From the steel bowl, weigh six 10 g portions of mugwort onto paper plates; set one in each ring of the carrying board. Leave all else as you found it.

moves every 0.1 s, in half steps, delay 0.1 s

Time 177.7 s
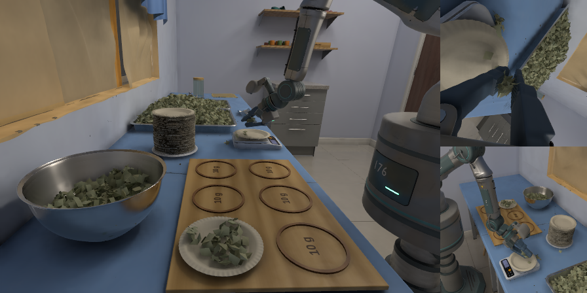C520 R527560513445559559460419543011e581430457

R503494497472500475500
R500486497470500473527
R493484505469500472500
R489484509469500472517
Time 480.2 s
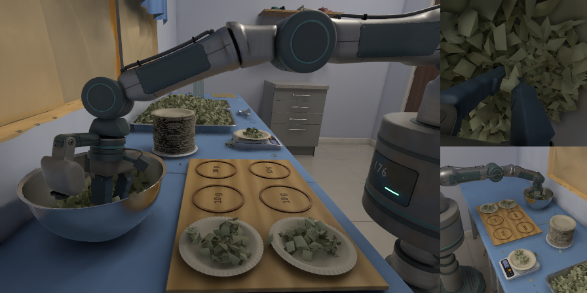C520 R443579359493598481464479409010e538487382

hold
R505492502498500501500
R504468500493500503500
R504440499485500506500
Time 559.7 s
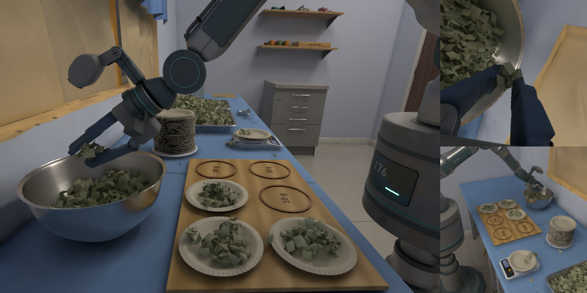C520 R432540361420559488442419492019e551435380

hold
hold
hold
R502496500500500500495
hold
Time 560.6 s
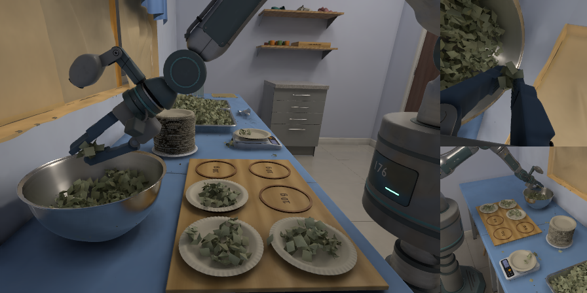C520 R432540362420559488442419492014e551435381

hold
hold
hold
hold
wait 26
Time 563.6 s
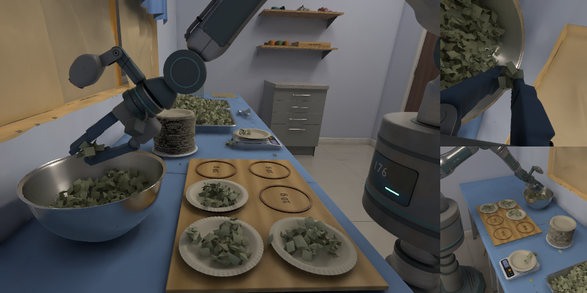C520 R432540362420559488442419492014e551435381

hold
hold
hold
hold
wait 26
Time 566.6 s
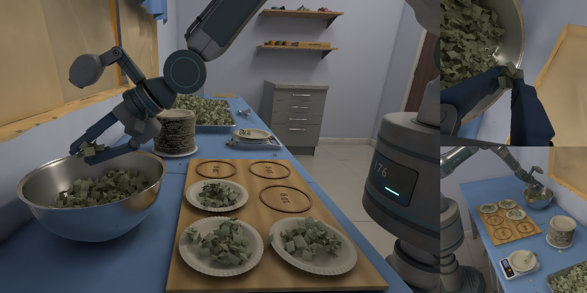C520 R432540362420559488442419492014e551435381

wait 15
R504494513
R506490529500504500500
R508484556500508500500
R511480572500510500500
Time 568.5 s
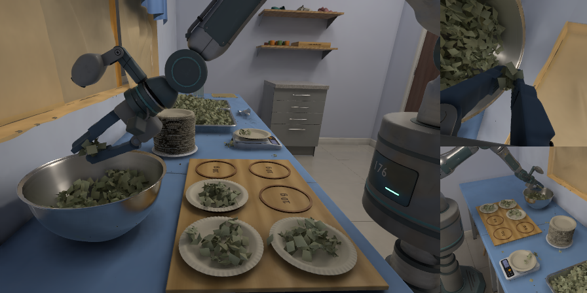C520 R432539364420559489442419492014e551434382

R517474595500512500500
R522470607500514500500
R528470614500516500500
R528470614500516500500
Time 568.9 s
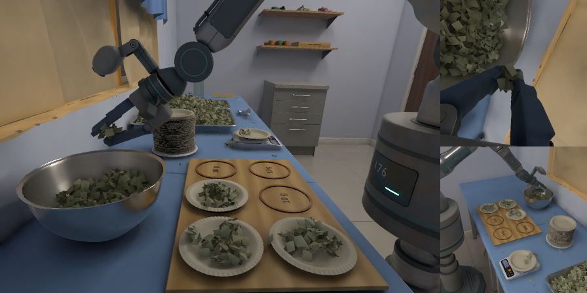C520 R435535381419559495441419497014e554429389

R531470613500516500500
R534472614500518500500
R539476613500518500500
R545482611502518500500
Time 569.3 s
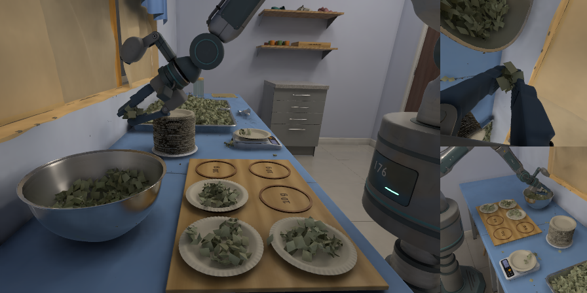C520 R441530404419559504441419504014e559423399

R548488610502518500500
R549492609500518500500
R555496607500518498500
R558498605502518500500
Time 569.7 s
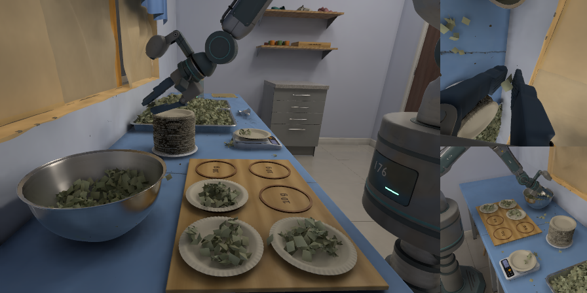C520 R449527426420559514442419511014e563418407

R560496602502518500500
R565498599500518500500
R569496599500518500500
R572496597502520499500
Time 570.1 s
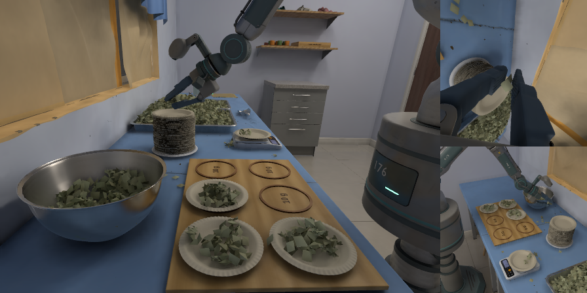C520 R461528447423559523444419517014e568415416

R574498593502520499500
R577498591500520500500
R583496589500520500500
R584496587502520499500
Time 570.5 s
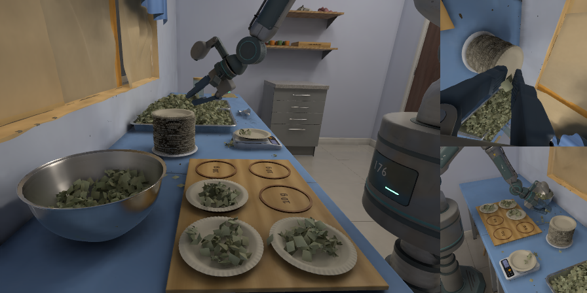C520 R475528467426559533446419524014e574412423

R586504580502520499500
R587512578502520499500
R589524573500520500500
R590536569500518500500
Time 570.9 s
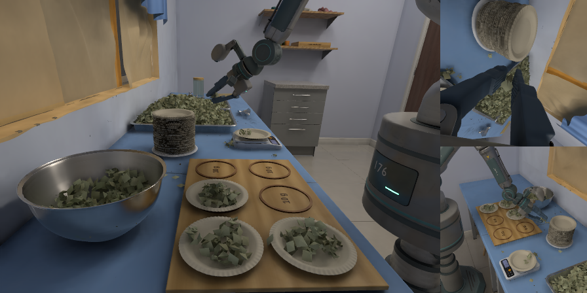C520 R492529484431559542450419531014e580410430

R589550561500518500500
R585556557502518499500
R584562552502518499500
R586564549502518499500
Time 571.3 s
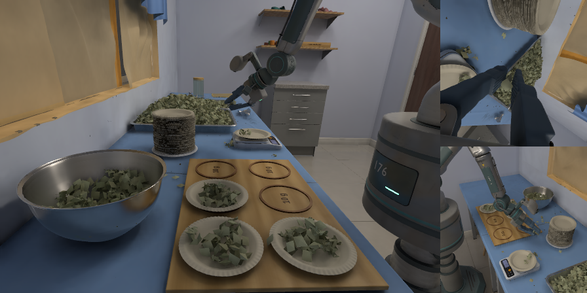C520 R509538497436559550454419537014e582414440

R589566545500518500500
R586564541500516500500
R570566532500514500500
R550564521500510497500
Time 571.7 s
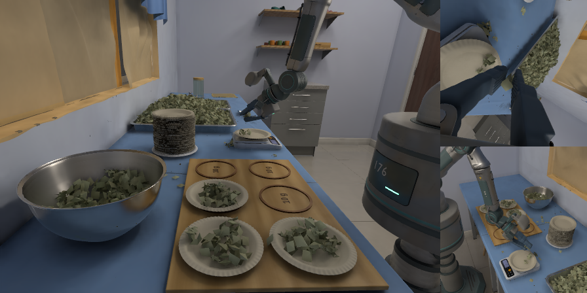C520 R526552507443559557459419542014e583423451

R527548506490506488500
R514526497478502480504
R507506493472500475500
R507502493470500473518
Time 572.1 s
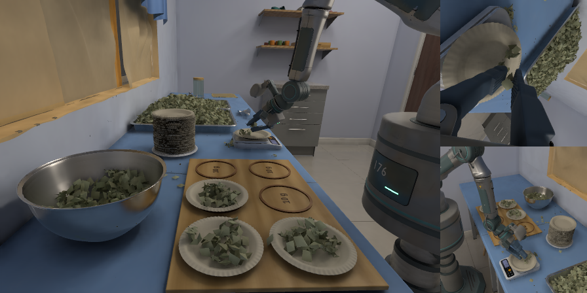C520 R532562509449566555455425549014e583428456

R500496500469500472500
R492492506469500472519
R484492515470500473500
R481494518472500475510
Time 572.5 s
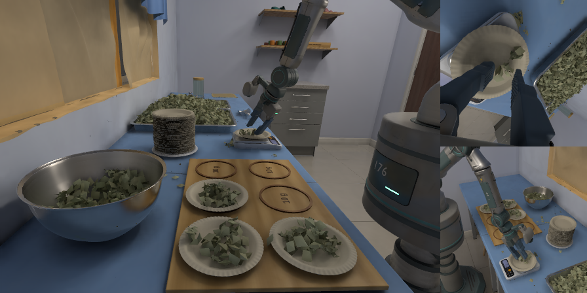C520 R532562510464585539443447562046e585423453

R488496513481500483500
hold
hold
hold
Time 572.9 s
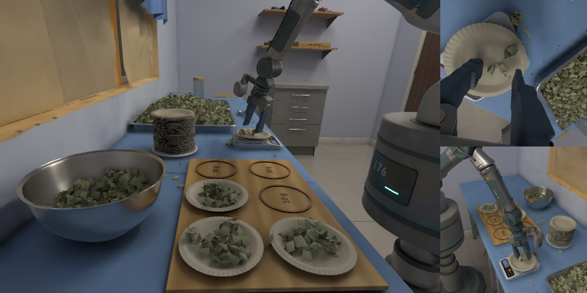C520 R529562513475593527437463569056e584425454

hold
hold
hold
R501498496
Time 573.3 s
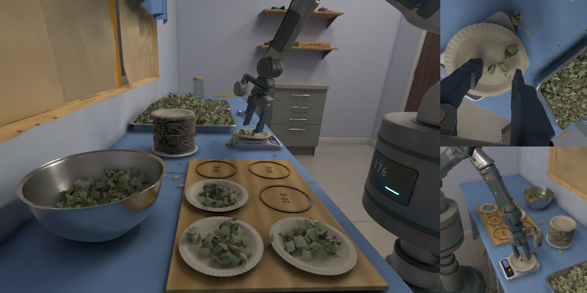C520 R529562513475593527437463569056e584425454

hold
hold
hold
hold
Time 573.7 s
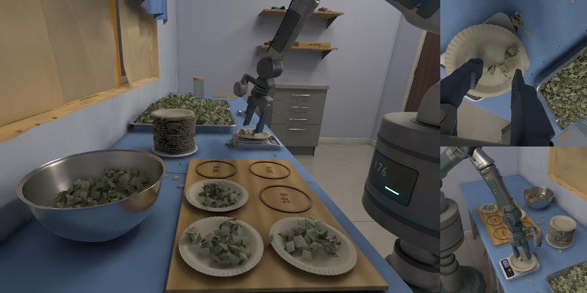C520 R529562512475593527437463569056e584425454

hold
R505464491500498500500
R510438477500498500506
R522446449500496500500
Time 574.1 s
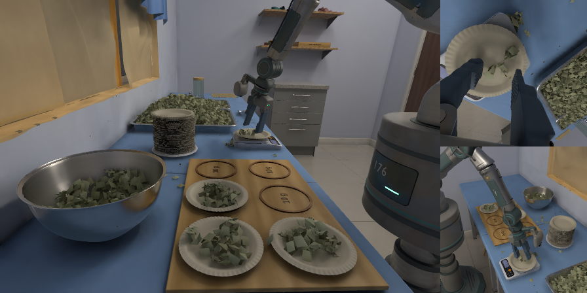C520 R530561512475593527437463568056e584424454

R533484422499494499511
R539506411497492497500
R542506410497494497505
R544504409497494497500
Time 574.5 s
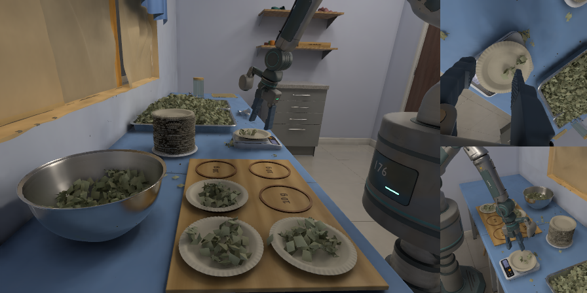C520 R535555499474593526434464566067e588415446

R542504415497494497500
R529502444
hold
R502500496
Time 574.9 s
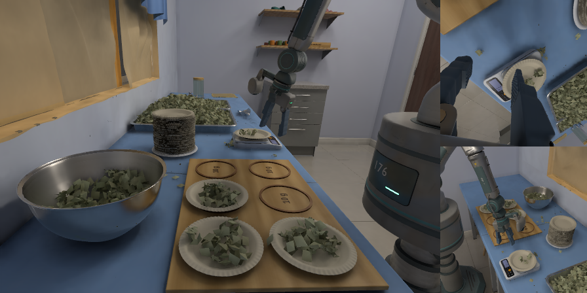C520 R543556484475594524431465564072e589410441

hold
hold
R459490483500492500500
R419486467500482500500
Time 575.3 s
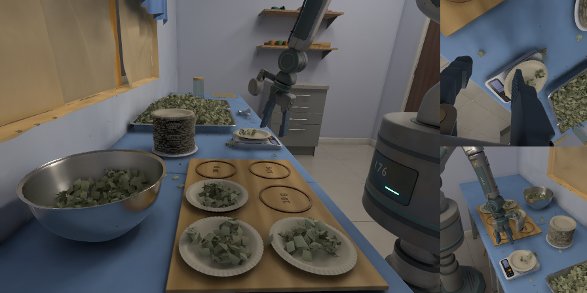C520 R543557483475594523431466564072e589410441

R392484453500478500500
R394484449500478500500
R397482443500480500500
R401482439498480501500
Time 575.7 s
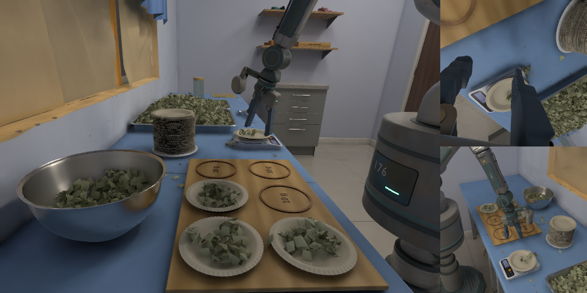C520 R524554476473594520423466555072e582412435

R402484433499480503500
R404484430499478503500
R408484426501478502500
R412484424498480501500
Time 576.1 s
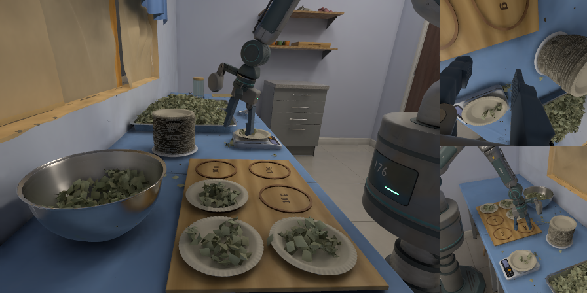C520 R505551463470594516417466544072e574414428

R415484421498482501500
R418484418499482503500
R421484413501480502500
R425484413501480502500
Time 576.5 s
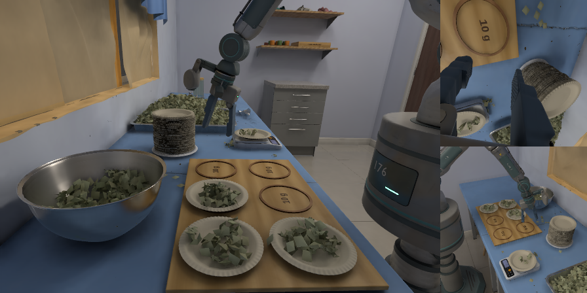C520 R487549448469594512411467532072e568417420

R428484410499480503500
R431486408499482502503
R436486403498482501500
R437484402500482500500
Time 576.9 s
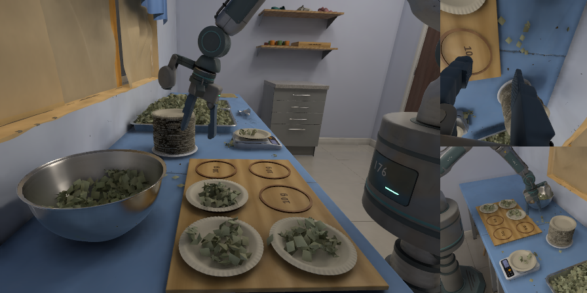C520 R472547430467594507408466520072e562421411

R442486399500482502500
R445484398498482502500
R450486396498482502500
R451486394498482502500
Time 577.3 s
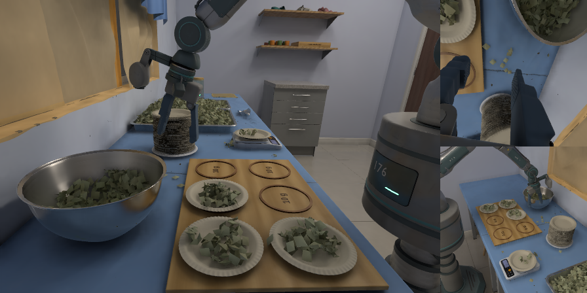C520 R460544410466594504406466509075e557425402

R456486391500484502500
R460486391500484500500
R463486390500484500500
R466488389498482500500
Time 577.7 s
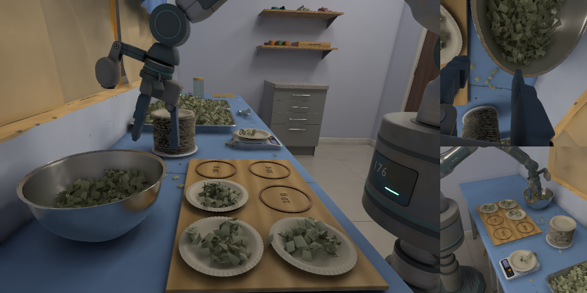C520 R451542389466594500406466498075e553430392

R471488389498484502500
R476490396498484502500
R485492430
hold
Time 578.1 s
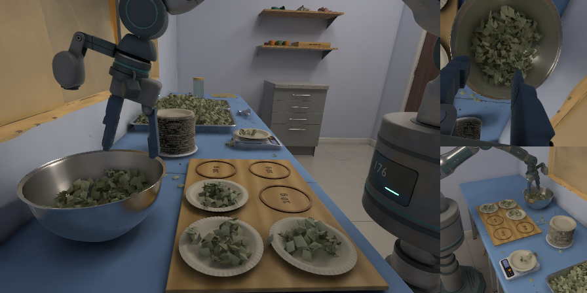C520 R444540367467594496407466488075e551436382

hold
R503498505
hold
hold
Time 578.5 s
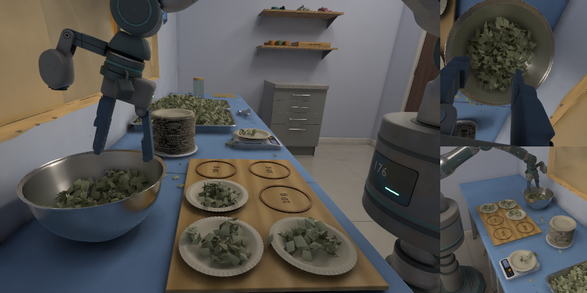C520 R444540363466594495407466486075e550437380

hold
R501498504
hold
hold
R504496501
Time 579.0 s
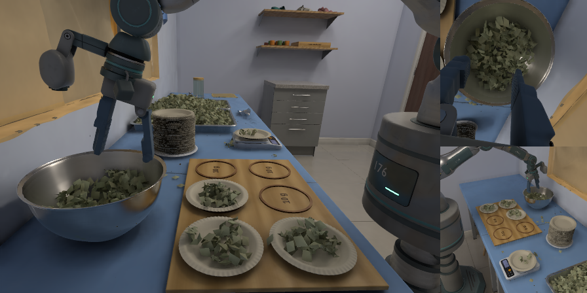C520 R443540364466594495407466486075e550437381

hold
hold
R498508498500484500500
R497522495500470500500
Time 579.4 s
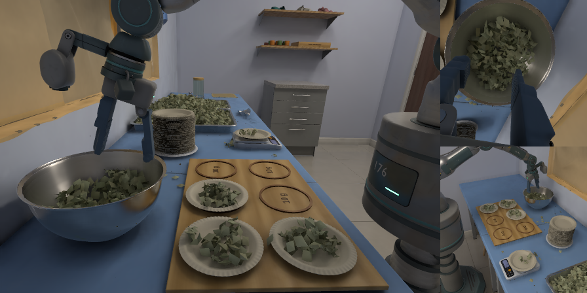C520 R444540364466594495407466486075e550437381

R495530495500462500500
R495528495500462500503
R497526495500462500500
R498528495499462497505
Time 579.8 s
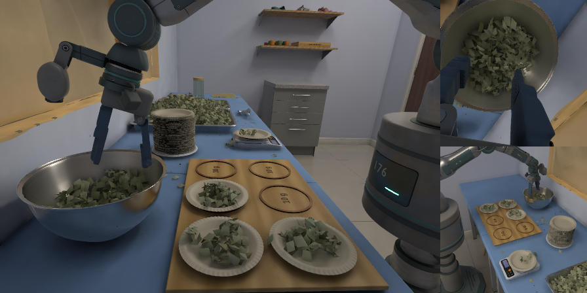C520 R442545362469594488413466465075e547442382

R496528494498462499500
R497528494500462500500
R497528493500462500500
R498528493500462500504
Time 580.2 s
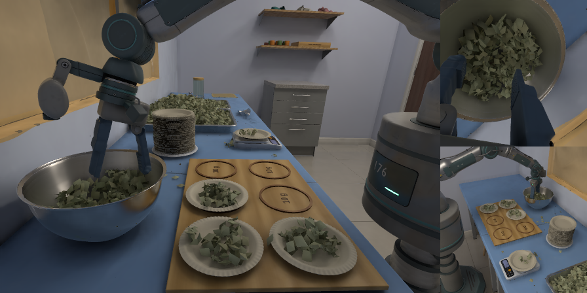C520 R441552361474595480424467443080e544450384

R498530496500462500500
R499528496500462500504
R497528497500462500500
R496530495499464498500
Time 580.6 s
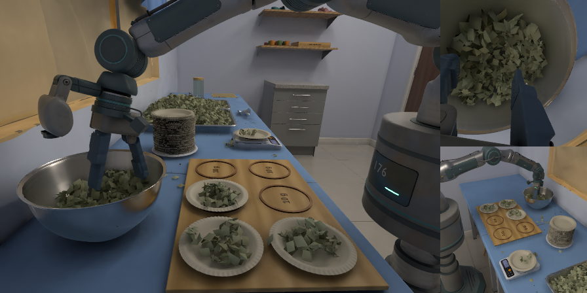C520 R440558360480595475442468425088e541460385

R498540494499464498500
R500548496500468500482
R503550501500480500500
R506546504500492500465
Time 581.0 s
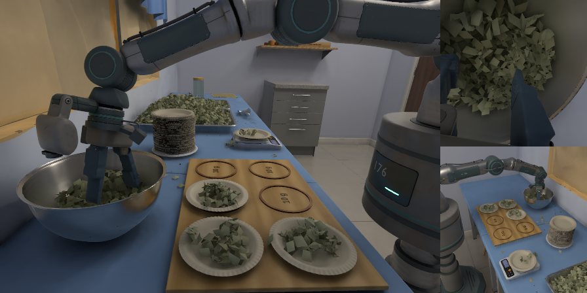C520 R439566359488595471462469413087e538477386

R507540506
R508532503499500503481
R506522504
R507506502501502502506
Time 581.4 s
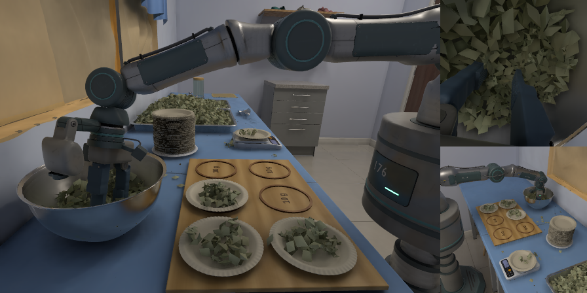C520 R439575360489595471465469411038e538487386

R506468498
R506430487500500500535
R506430461
R511460431500500500526
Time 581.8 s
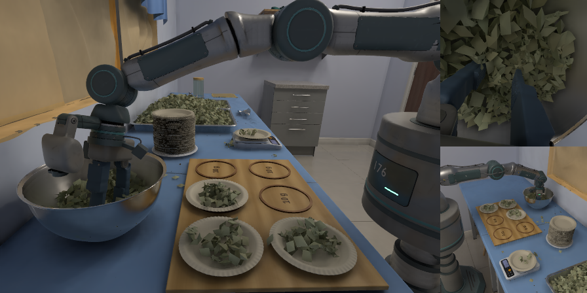C520 R439570359488595471465469412062e538480386

R512500418
R512522433500500500487
R511544478
R507550519498500501464
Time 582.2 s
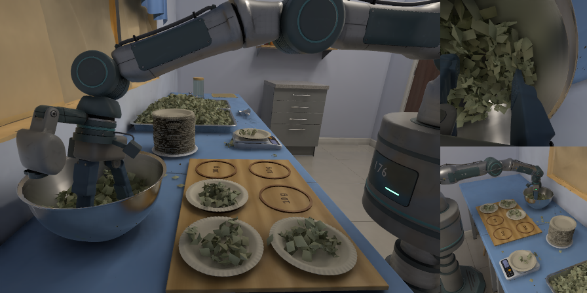C520 R441568345489595472465469411088e538480379

R506538547
R507518549500500500472
R506506547500500500500
R507500545500500500509
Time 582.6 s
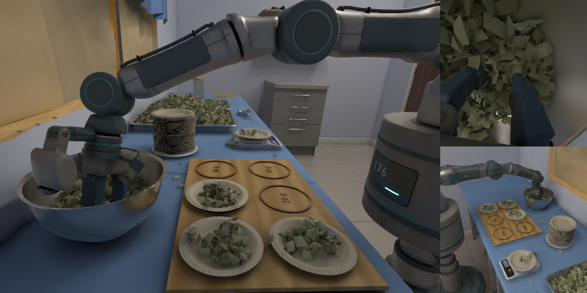C520 R441575351489595471465469412038e538483382

R504464531500506500500
R500428517502512499527
R497428508506524498500
R495462509509532496525
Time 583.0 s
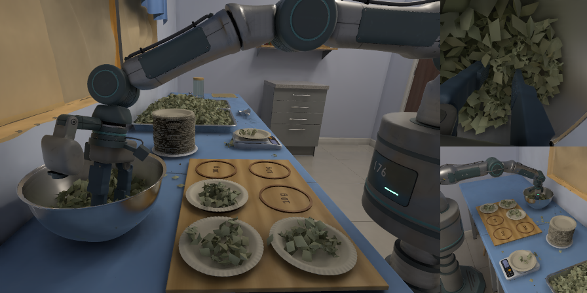C520 R441570357488595472462469413058e538476385

R493490508509538496500
R489500509509540495514
R491516508508538494500
R496534508506532495482
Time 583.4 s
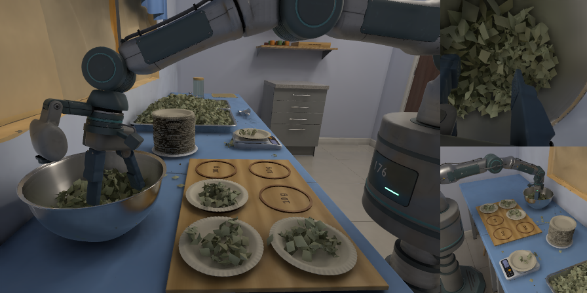C520 R439566359485597480440475424088e539473383

R501544507503518497500
R506540506501508499464
R509534505
R507526504500500503478
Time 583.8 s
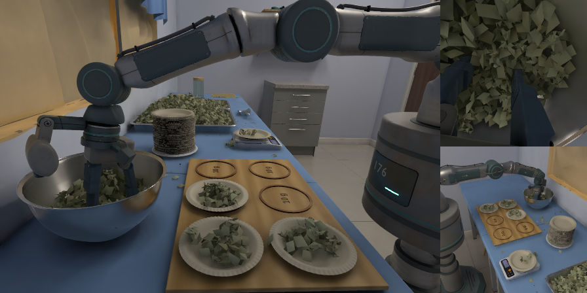C520 R438573360486598486429480433057e538484382

R507516504
R506500503499500501506
R504464501500502500500
R499428501499508501512
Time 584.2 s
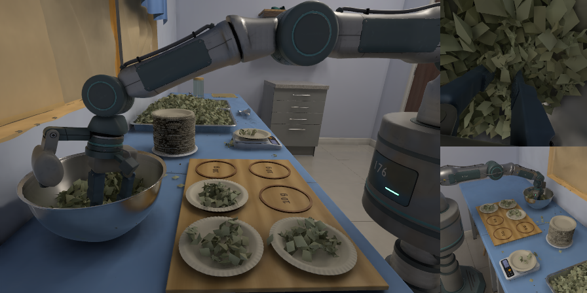C520 R438577361485598486429479433035e538484382

R490426502496518504500
R485454505495528506509
R481484505495534506500
R479490504497536508507
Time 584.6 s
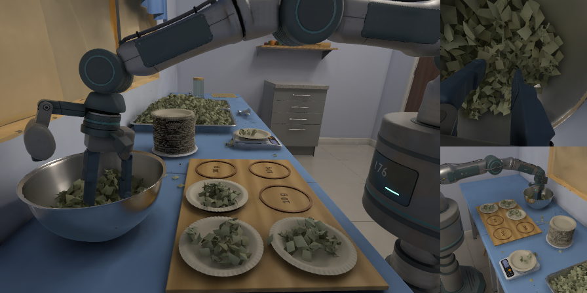C520 R436566361481597485422476442056e538475382

R481494504496536509500
R481494505497536510508
R479496506497536510500
R478498506498536510510
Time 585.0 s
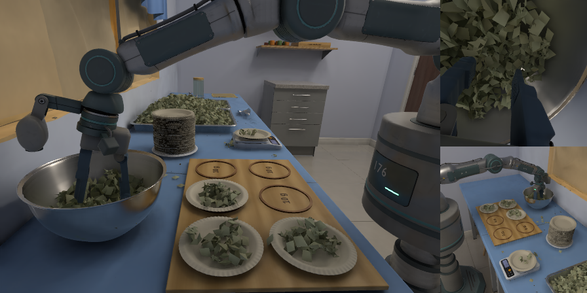C520 R431565362473595488412470464071e539473382

R478498507499536510500
R481498507500532508500
R491498504499520506500
R498498502
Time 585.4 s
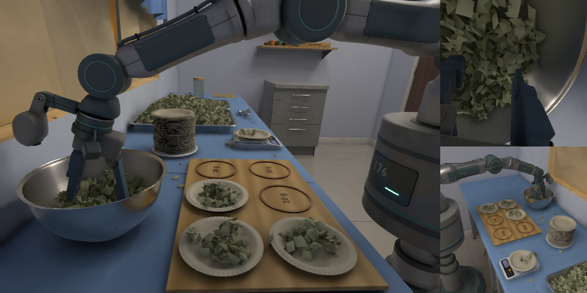C520 R426565363465594494408465486081e539475380

R502494502500502502500
hold
hold
hold
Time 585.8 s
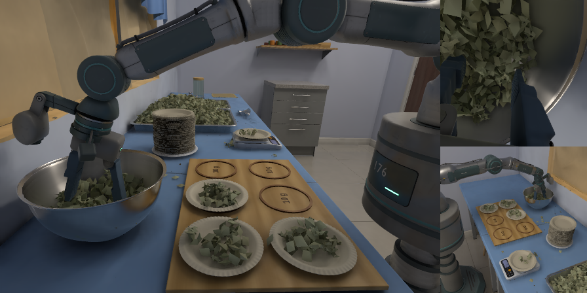C520 R425565363464593496408463490081e539475380

hold
hold
R506496501
R508496501
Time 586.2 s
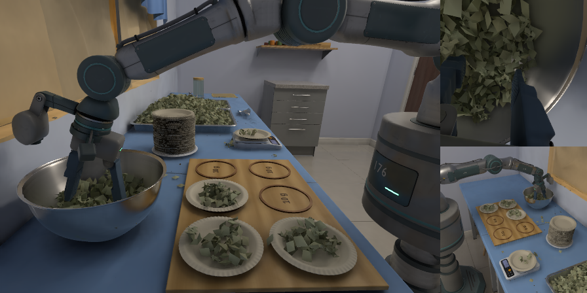C520 R425565363464593496408463490081e539475380

hold
hold
hold
hold
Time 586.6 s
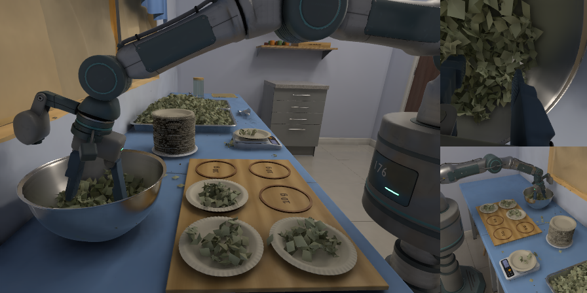C520 R426565363463593496408463490081e539474380

R494502503500514504507
R485512506501526506500
R488536505502528506500
R494550504500520506482
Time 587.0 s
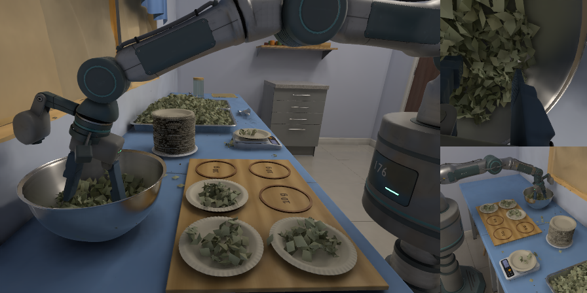C520 R424566364462592499408462498088e539477379

R514540502
R534516502500502502465
R546500499
R548502499500500500482
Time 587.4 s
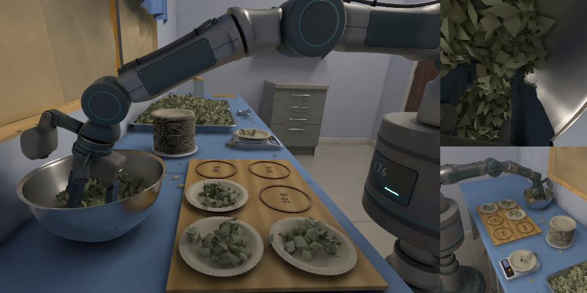C520 R425574364460591502409460506053e539478378

R546506499
R544502499500502500508
R530468500500504498500
R516434501500510494526
